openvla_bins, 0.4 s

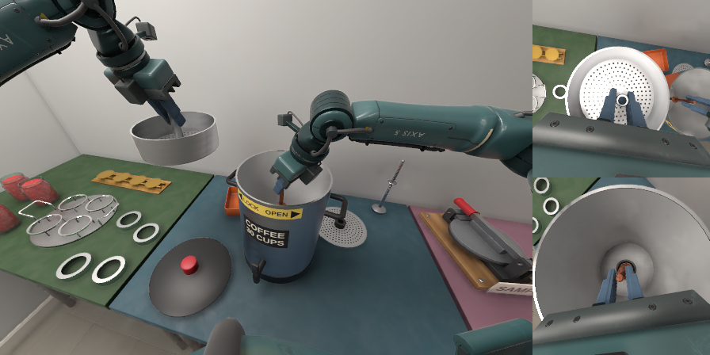R 38 21 451, -29 55 78, 70 -43 57, 17. L -206 -131 416, 15 47 87, 94 20 -28, 18. Base. Head -10 36. Camera 544, 0 -81 -59

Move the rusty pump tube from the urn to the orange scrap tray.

128 126 127 128 128 128 1 128 128 128 128 128 128 1 128 128 128 128 128
